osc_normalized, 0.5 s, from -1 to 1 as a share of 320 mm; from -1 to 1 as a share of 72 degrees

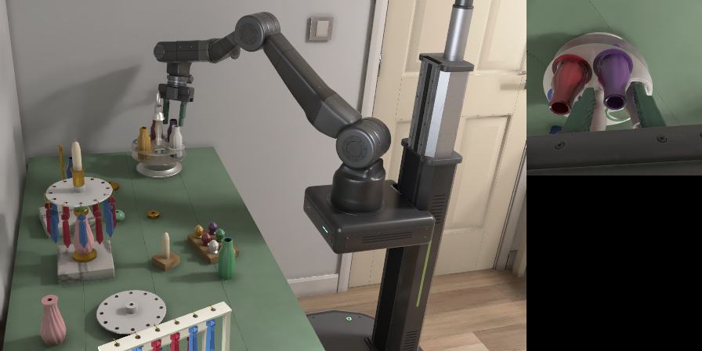R 496 -527 158, 14 22 -97, -85 53 0, 44. Base. Camera 785 1354 867, -28 -86 -43, -96 29 6

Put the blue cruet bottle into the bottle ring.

[-0.004, -0.006, 0.070, 0.000, 0.000, 0.000, 0.20, 0.000, 0.000, 0.000]
